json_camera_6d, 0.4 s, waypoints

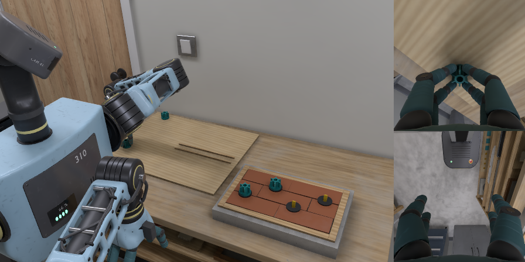R -117 266 777, 7 85 52, 47 -48 74, 112, tips 19 -66 131, 19 66 131, -19 66 131, -19 -66 131. L -282 39 1516, 7 85 52, 28 48 -83, 9, tips 18 12 132, 19 -13 131, -19 -13 131, -19 13 131. Base. Camera 832, -7 -85 -52
{"right": {"position": [-0.117, 0.266, 0.777], "rotation": [-0.878, -0.195, 0.438, 0.475, -0.483, 0.736], "gripper": 0.112, "thumb": [0.019, -0.066, 0.131], "index": [0.019, 0.066, 0.131], "middle": [-0.019, 0.066, 0.131], "ring": [-0.019, -0.066, 0.131]}, "left": {"position": [-0.282, 0.039, 1.516], "rotation": [0.957, -0.204, 0.207, 0.282, 0.481, -0.830], "gripper": 0.009, "thumb": [0.018, 0.012, 0.132], "index": [0.019, -0.013, 0.131], "middle": [-0.019, -0.013, 0.131], "ring": [-0.019, 0.013, 0.131]}, "base": [0.000, 0.000, 0.000]}

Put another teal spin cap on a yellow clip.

{"right": {"position": [-0.118, 0.266, 0.777], "rotation": [-0.878, -0.196, 0.438, 0.475, -0.483, 0.736], "gripper": 0.112, "thumb": [0.019, -0.066, 0.131], "index": [0.019, 0.066, 0.131], "middle": [-0.019, 0.066, 0.131], "ring": [-0.019, -0.066, 0.131]}, "left": {"position": [-0.281, 0.038, 1.516], "rotation": [0.957, -0.204, 0.206, 0.282, 0.481, -0.830], "gripper": 0.000, "thumb": [0.018, 0.006, 0.132], "index": [0.019, -0.008, 0.131], "middle": [-0.019, -0.006, 0.131], "ring": [-0.019, 0.005, 0.131]}, "base": [0.000, 0.000, 0.000]}
